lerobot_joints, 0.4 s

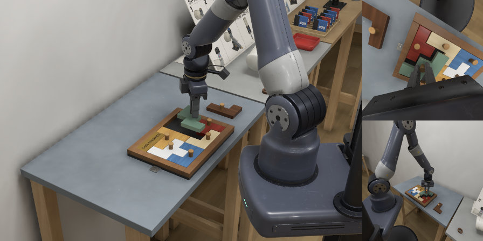R joints 55 34 108 0 38 -64, 268 -299 78, 1 0 -100, -14 99 0, 15. Torso joints 550. Base. Camera 409 981 887, -7 -83 -55, -100 7 1
{"j1.pos": 55.4, "j2.pos": 34.1, "j3.pos": 107.7, "j4.pos": 0.4, "j5.pos": 38.1, "j6.pos": -63.6, "grip.pos": 13, "t1.pos": 549.9, "forward.pos": 0.0, "left.pos": 0.0, "turn_left.pos": 0.0}

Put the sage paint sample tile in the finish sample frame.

{"j1.pos": 55.1, "j2.pos": 37.1, "j3.pos": 107.6, "j4.pos": -0.4, "j5.pos": 35.4, "j6.pos": -62.9, "grip.pos": 0, "t1.pos": 550.0, "forward.pos": 0.0, "left.pos": -0.2, "turn_left.pos": 0.0}
